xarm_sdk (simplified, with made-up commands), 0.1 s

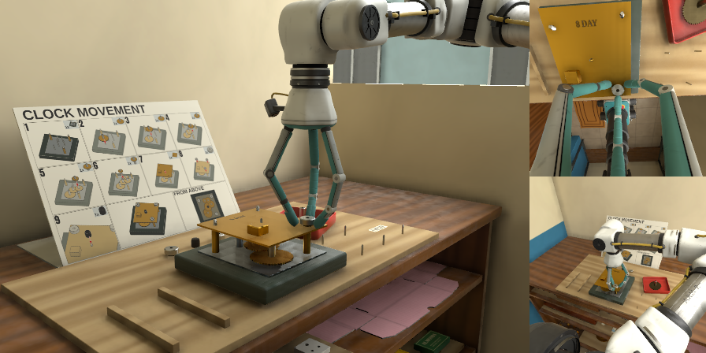R 489 -39 101, 0 0 -100, -56 -83 0, 28, tips 0 -21 199, 18 10 200, -17 11 200. Base. Camera 31 577 320, 65 -73 -20, -75 -67 0
arm.set_servo_cartesian([489.0, -39.4, 101.1, 180.0, 0.2, -33.9])
arm.set_gripper_position(138)
arm.move_thumb(0.0, -20.7, 199.2)
arm.move_index(17.9, 10.4, 199.6)
arm.move_middle(-17.5, 10.6, 199.8)
base.move(0.0, 0.0, 0.0)

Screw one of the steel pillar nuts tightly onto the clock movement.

arm.set_servo_cartesian([488.9, -39.3, 101.3, 180.0, 0.2, -34.0])
arm.set_gripper_position(88)
arm.move_thumb(0.0, -15.9, 199.2)
arm.move_index(12.1, 6.7, 199.6)
arm.move_middle(-11.4, 7.0, 199.8)
base.move(0.0, -0.1, 0.0)
